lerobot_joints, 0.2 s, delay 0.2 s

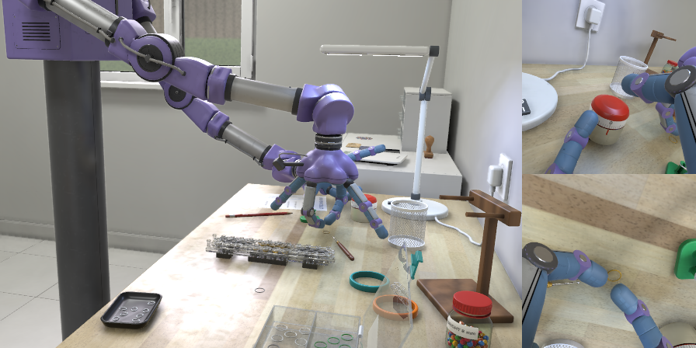R joints 54 -4 26 27 -96 -29, 747 -206 759, 0 0 -100, 48 88 1, 12, tips 0 -16 163, 146 0 157, 0 16 163, -146 0 157. L joints 31 -8 33 132 -51 32, 796 -21 830, 75 -66 6, -35 -31 88, 45, tips 0 32 179, 146 0 158, 0 -32 179, -150 0 153. Camera 840 -1340 1130, -21 95 -22, 98 22 2
{"right_j1.pos": 54.1, "right_j2.pos": -3.9, "right_j3.pos": 26.1, "right_j4.pos": 27.0, "right_j5.pos": -96.0, "right_j6.pos": -28.7, "right_grip.pos": 6, "right_thumb_x.pos": 0.0, "right_thumb_y.pos": -15.8, "right_thumb_z.pos": 162.8, "right_index_x.pos": 146.1, "right_index_y.pos": -0.3, "right_index_z.pos": 157.4, "right_middle_x.pos": 0.4, "right_middle_y.pos": 16.0, "right_middle_z.pos": 163.0, "right_ring_x.pos": -146.0, "right_ring_y.pos": -0.2, "right_ring_z.pos": 157.3, "left_j1.pos": 30.5, "left_j2.pos": -8.2, "left_j3.pos": 33.3, "left_j4.pos": 132.2, "left_j5.pos": -51.2, "left_j6.pos": 32.4, "left_grip.pos": 23, "left_thumb_x.pos": 0.0, "left_thumb_y.pos": 32.3, "left_thumb_z.pos": 178.7, "left_index_x.pos": 145.8, "left_index_y.pos": 0.0, "left_index_z.pos": 157.7, "left_middle_x.pos": 0.0, "left_middle_y.pos": -31.9, "left_middle_z.pos": 178.7, "left_ring_x.pos": -150.1, "left_ring_y.pos": 0.0, "left_ring_z.pos": 153.4}

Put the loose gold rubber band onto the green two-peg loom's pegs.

{"right_j1.pos": 57.9, "right_j2.pos": -3.8, "right_j3.pos": 16.4, "right_j4.pos": 24.1, "right_j5.pos": -88.3, "right_j6.pos": -31.4, "right_grip.pos": 6, "right_thumb_x.pos": 0.0, "right_thumb_y.pos": -16.5, "right_thumb_z.pos": 163.5, "right_index_x.pos": 146.4, "right_index_y.pos": -0.4, "right_index_z.pos": 157.1, "right_middle_x.pos": 0.2, "right_middle_y.pos": 16.2, "right_middle_z.pos": 162.9, "right_ring_x.pos": -145.9, "right_ring_y.pos": -0.1, "right_ring_z.pos": 157.5, "left_j1.pos": 30.8, "left_j2.pos": -8.0, "left_j3.pos": 32.2, "left_j4.pos": 133.0, "left_j5.pos": -52.0, "left_j6.pos": 28.3, "left_grip.pos": 23, "left_thumb_x.pos": 0.0, "left_thumb_y.pos": 32.4, "left_thumb_z.pos": 178.7, "left_index_x.pos": 145.7, "left_index_y.pos": 0.0, "left_index_z.pos": 157.8, "left_middle_x.pos": 0.0, "left_middle_y.pos": -32.1, "left_middle_z.pos": 178.4, "left_ring_x.pos": -159.0, "left_ring_y.pos": -7.7, "left_ring_z.pos": 140.6}
